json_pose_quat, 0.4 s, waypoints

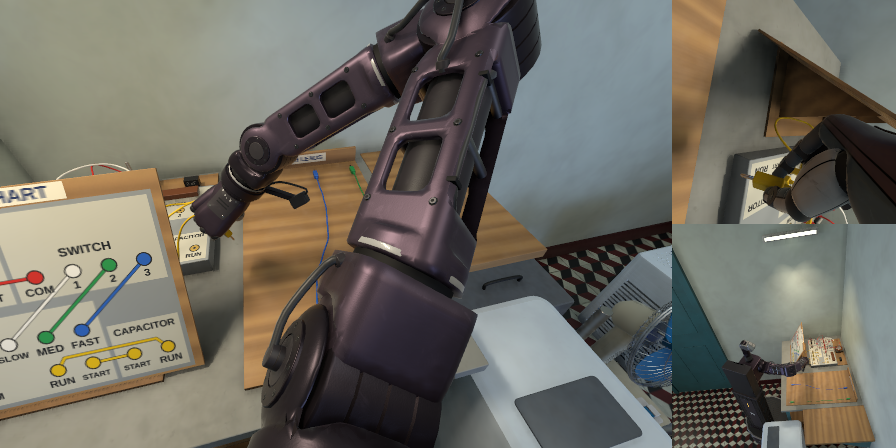R 328 -437 119, 43 -48 -76, 48 84 -25, 2, tips 13 29 104, 14 48 105, 6 38 53, -8 36 47, -19 35 43. Base. Head -80 42. Camera 64 -85 484, 13 -73 -67, -98 -17 0
{"arm": {"position": [0.328, -0.437, 0.119], "rotation": [0.280, 0.201, 0.918, -0.198], "gripper": 0.002, "thumb": [0.013, 0.029, 0.104], "index": [0.014, 0.048, 0.105], "middle": [0.006, 0.038, 0.053], "ring": [-0.008, 0.036, 0.047], "little": [-0.019, 0.035, 0.043]}, "base": [0.000, 0.000, 0.000], "head": [-1.396, 0.734]}

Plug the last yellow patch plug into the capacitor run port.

{"arm": {"position": [0.376, -0.443, 0.101], "rotation": [0.387, 0.292, 0.856, -0.178], "gripper": 0.000, "thumb": [0.015, 0.043, 0.099], "index": [0.016, 0.034, 0.100], "ring": [-0.008, 0.035, 0.047], "little": [-0.018, 0.035, 0.043]}}
